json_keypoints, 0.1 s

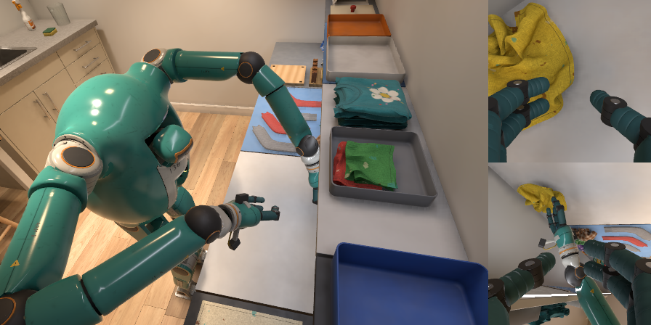R 453 -153 293, 40 68 -62, -91 34 -22, 27, tips 0 -22 145, 12 21 147, -12 21 147. L 642 56 77, 44 -22 -87, -59 -80 -10, 39, tips 0 29 146, 12 -27 147, -12 -27 147. Base. Camera 526 -557 877, -20 67 -71, 97 22 -7
{"right": {"points": [404.6, -234.8, 366.4, 474.0, -161.4, 297.6, 431.4, -145.4, 287.5], "thumb": [0.0, -22.5, 145.4], "index": [11.5, 21.3, 146.6], "middle": [-11.5, 21.0, 146.8]}, "left": {"points": [589.9, 82.5, 182.0, 625.0, 33.0, 74.5, 659.8, 79.8, 80.3], "thumb": [0.0, 28.6, 145.8], "index": [11.5, -27.0, 146.6], "middle": [-11.5, -27.2, 146.6]}, "base": [0.0, 0.0, 0.000]}

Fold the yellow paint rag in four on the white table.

{"right": {"points": [409.8, -240.7, 331.1, 475.3, -160.8, 265.6, 432.1, -143.8, 259.9], "thumb": [0.0, -22.8, 145.5], "index": [11.5, 21.0, 146.6], "middle": [-11.5, 21.2, 147.1]}, "left": {"points": [601.0, 71.2, 177.3, 636.6, 24.2, 68.8, 670.4, 71.3, 75.2], "thumb": [0.0, 28.7, 145.8], "index": [11.5, -27.5, 146.5], "middle": [-11.5, -27.3, 146.5]}}
